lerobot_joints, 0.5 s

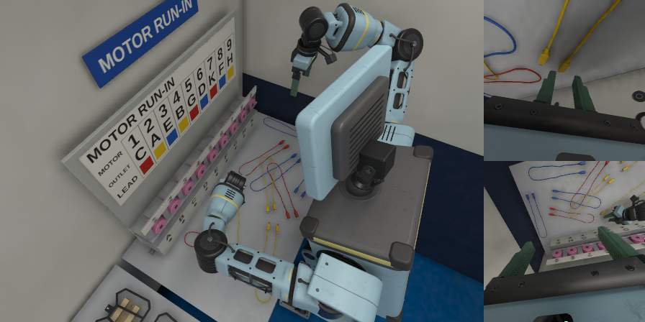R joints 9 134 44 98 137 -102 36, 381 -318 1292, 0 0 -100, 0 100 0, 110. L joints 103 12 -106 88 -117 47 -142, 533 -64 842, 32 -38 -87, 76 64 0, 30. Torso joints 444. Base. Camera 191 444 1910, 28 -49 -83, -87 -48 -1
{"right_j1.pos": 8.7, "right_j2.pos": 134.1, "right_j3.pos": 43.6, "right_j4.pos": 98.2, "right_j5.pos": 136.9, "right_j6.pos": -102.2, "right_j7.pos": 36.2, "right_grip.pos": 100, "left_j1.pos": 103.5, "left_j2.pos": 12.1, "left_j3.pos": -105.8, "left_j4.pos": 87.8, "left_j5.pos": -117.3, "left_j6.pos": 47.2, "left_j7.pos": -141.8, "left_grip.pos": 27, "t1.pos": 443.7, "forward.pos": 0.0, "left.pos": 0.0, "turn_left.pos": 0.0}

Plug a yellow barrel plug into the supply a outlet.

{"right_j1.pos": 8.7, "right_j2.pos": 134.1, "right_j3.pos": 43.6, "right_j4.pos": 98.2, "right_j5.pos": 136.9, "right_j6.pos": -102.2, "right_j7.pos": 36.2, "right_grip.pos": 100, "left_j1.pos": 101.7, "left_j2.pos": 11.9, "left_j3.pos": -106.4, "left_j4.pos": 87.8, "left_j5.pos": -121.0, "left_j6.pos": 47.2, "left_j7.pos": -137.8, "left_grip.pos": 27, "t1.pos": 443.6, "forward.pos": 0.1, "left.pos": 0.0, "turn_left.pos": 0.0}
